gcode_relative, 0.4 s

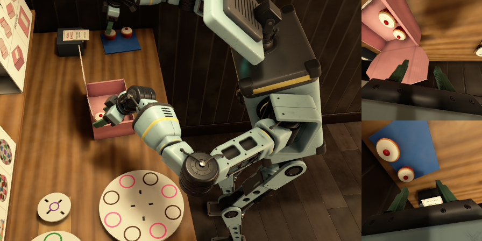R 635 -507 1007, 27 1 -96, -5 100 0, 70. L 617 113 1077, 63 -27 -73, 39 92 0, 66. Base. Camera 479 1030 2092, -10 -66 -74, -100 6 7

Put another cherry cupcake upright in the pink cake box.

T1 G91 G1 X1.3 Y-38.5 Z-21.2 A-0.2 B0.1 C-1.0 S70.3
